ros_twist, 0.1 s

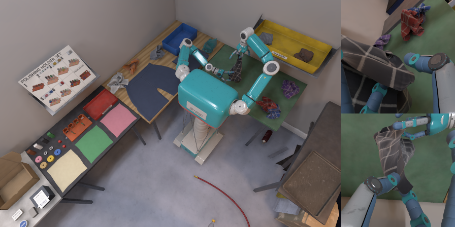R 396 -24 1195, 0 -1 -100, 65 76 -1, 0, tips 0 -6 124, 75 0 122, 0 6 124, -76 0 122. L 348 -25 964, 21 -96 -18, -98 -21 -2, 24, tips 0 19 123, 94 0 111, 0 -18 123, -96 0 109. Base. Camera -709 -375 2350, 30 35 -89, 65 -76 -8

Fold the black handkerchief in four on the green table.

right_twist: {linear: {x: 0.000, y: 0.000, z: 0.000}, angular: {x: 0.00, y: 0.00, z: 0.00}}
right_gripper: {position: 0.000}
right_thumb: {thumb_x: 0.000, thumb_y: 0.000, thumb_z: 0.000}
right_index: {index_x: 0.000, index_y: 0.000, index_z: 0.000}
right_middle: {middle_x: 0.000, middle_y: 0.000, middle_z: 0.000}
right_ring: {ring_x: 0.000, ring_y: 0.000, ring_z: 0.000}
left_twist: {linear: {x: 0.009, y: 0.004, z: 0.000}, angular: {x: 0.00, y: 0.00, z: 0.00}}
left_gripper: {position: 0.015}
left_thumb: {thumb_x: 0.000, thumb_y: 0.000, thumb_z: 0.000}
left_index: {index_x: 0.000, index_y: 0.000, index_z: 0.000}
left_middle: {middle_x: 0.000, middle_y: 0.000, middle_z: 0.000}
left_ring: {ring_x: 0.000, ring_y: 0.000, ring_z: 0.000}
cmd_vel: {linear: {x: 0.000, y: 0.000}, angular: {z: 0.00}}
